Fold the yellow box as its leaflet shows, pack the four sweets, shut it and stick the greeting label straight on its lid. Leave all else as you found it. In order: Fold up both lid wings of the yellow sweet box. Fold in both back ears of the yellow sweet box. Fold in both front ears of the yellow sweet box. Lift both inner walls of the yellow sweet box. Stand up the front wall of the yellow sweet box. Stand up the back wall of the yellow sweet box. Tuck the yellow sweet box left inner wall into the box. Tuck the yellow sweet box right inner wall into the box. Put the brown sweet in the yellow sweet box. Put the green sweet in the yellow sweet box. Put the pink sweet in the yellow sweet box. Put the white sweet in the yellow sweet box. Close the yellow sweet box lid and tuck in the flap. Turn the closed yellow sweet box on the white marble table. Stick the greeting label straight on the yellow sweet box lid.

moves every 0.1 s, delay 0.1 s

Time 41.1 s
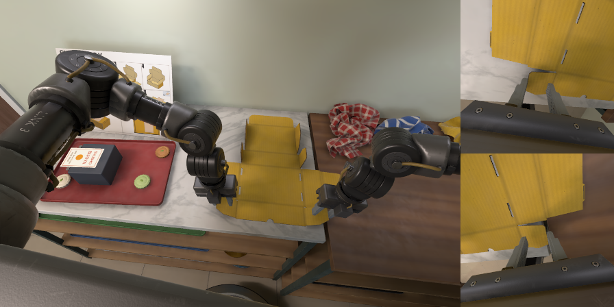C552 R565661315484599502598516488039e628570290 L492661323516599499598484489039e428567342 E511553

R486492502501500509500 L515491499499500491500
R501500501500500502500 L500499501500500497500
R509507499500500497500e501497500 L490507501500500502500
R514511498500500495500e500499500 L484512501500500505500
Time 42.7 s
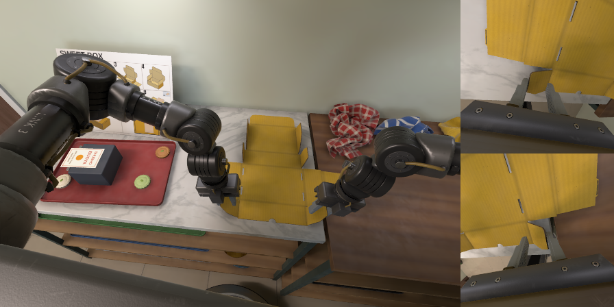C552 R561659315480598503597520489036e627570290 L496659323520598498597480489036e428568342 E511553

R469486504500500507500e490496510 L532487497499500493500e514495501
R467493503501500508500 L533493496499500492500
R467502503501500509500 L533502496499500491500
R471513503501500510500 L528513496499500491500
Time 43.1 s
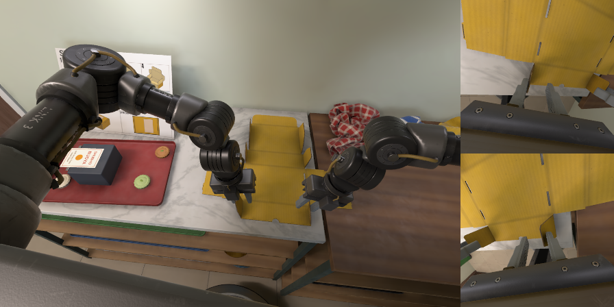C552 R549653317473596503596527489036e623568294 L508654321527596497596472489036e434566342 E511553

R478523503501500509500 L522523497499500491500
R488530502501500508500 L513530499499500492500
R496527501501500505500 L505527500500500494500
R500518500 L500518500
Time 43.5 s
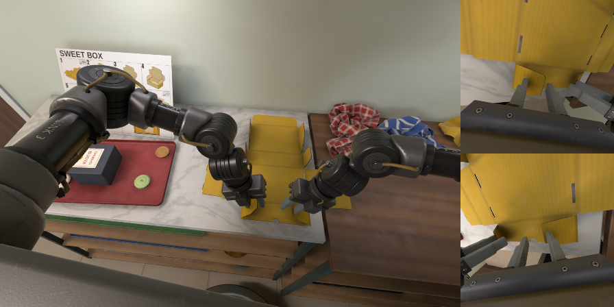C552 R540661318462592504592538489036e621577293 L517661320538592495592462490035e434576340 E511553

R501502499 L497503500500500500500
R502490499500500498500 L496488501500500502500
R508482499499500496500 L492479502500500505500
R515476499499500493500 L486476502501500507500
